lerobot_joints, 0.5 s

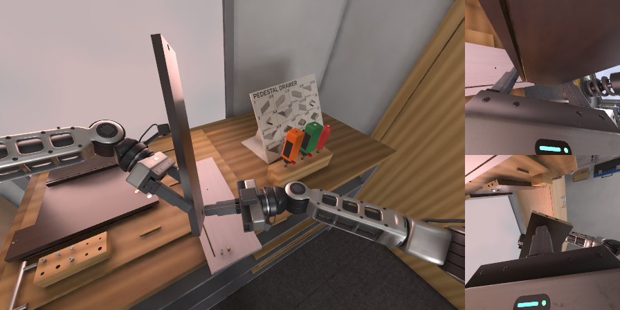R joints 35 43 -66 105 138 -34 85, 360 22 163, 0 99 -10, -100 -1 -4, 0. L joints 83 48 -97 100 141 -61 -49, 373 61 210, -36 -76 -55, -87 5 50, 87. Torso joints 482. Base. Camera 124 -8 542, 75 -8 -66, -10 -99 0
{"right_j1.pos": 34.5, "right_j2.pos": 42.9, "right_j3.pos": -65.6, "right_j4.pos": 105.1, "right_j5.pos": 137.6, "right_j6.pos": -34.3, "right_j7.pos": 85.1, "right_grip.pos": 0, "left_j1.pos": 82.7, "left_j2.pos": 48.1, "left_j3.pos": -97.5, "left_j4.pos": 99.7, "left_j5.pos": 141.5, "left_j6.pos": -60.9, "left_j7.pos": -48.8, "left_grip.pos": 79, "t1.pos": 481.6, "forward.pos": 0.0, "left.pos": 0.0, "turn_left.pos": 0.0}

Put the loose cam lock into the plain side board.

{"right_j1.pos": 34.8, "right_j2.pos": 41.9, "right_j3.pos": -66.2, "right_j4.pos": 104.8, "right_j5.pos": 136.9, "right_j6.pos": -33.5, "right_j7.pos": 85.5, "right_grip.pos": 0, "left_j1.pos": 82.8, "left_j2.pos": 48.2, "left_j3.pos": -97.4, "left_j4.pos": 99.9, "left_j5.pos": 141.4, "left_j6.pos": -60.7, "left_j7.pos": -48.9, "left_grip.pos": 60, "t1.pos": 481.7, "forward.pos": 0.0, "left.pos": 0.0, "turn_left.pos": 0.0}
